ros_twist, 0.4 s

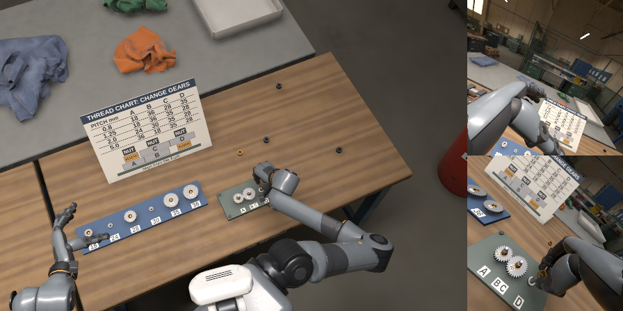R 372 -469 939, -1 0 -100, 97 -23 -1, 11, tips 17 29 124, 24 58 124, 6 56 125, -13 42 56. L 486 84 1364, 15 -88 -45, -99 -15 -4, 96, tips 17 13 122, 29 -106 123, 6 -107 125, -18 -107 121. Base. Camera -73 108 2581, 32 -32 -89, -69 -72 0

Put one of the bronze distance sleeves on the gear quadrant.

right_twist: {linear: {x: 0.000, y: 0.001, z: -0.044}, angular: {x: -0.01, y: -0.01, z: 0.00}}
right_gripper: {position: 0.000}
right_thumb: {thumb_x: 0.000, thumb_y: 0.000, thumb_z: 0.000}
right_index: {index_x: 0.000, index_y: 0.000, index_z: 0.000}
right_middle: {middle_x: 0.000, middle_y: 0.000, middle_z: 0.000}
right_ring: {ring_x: 0.000, ring_y: 0.000, ring_z: 0.000}
left_twist: {linear: {x: 0.000, y: 0.000, z: 0.000}, angular: {x: 0.00, y: 0.00, z: 0.00}}
left_gripper: {position: 0.096}
left_thumb: {thumb_x: 0.000, thumb_y: 0.000, thumb_z: 0.000}
left_index: {index_x: 0.000, index_y: 0.000, index_z: 0.000}
left_middle: {middle_x: 0.000, middle_y: 0.000, middle_z: 0.000}
left_ring: {ring_x: 0.000, ring_y: 0.000, ring_z: 0.000}
cmd_vel: {linear: {x: 0.000, y: 0.000}, angular: {z: 0.000}}
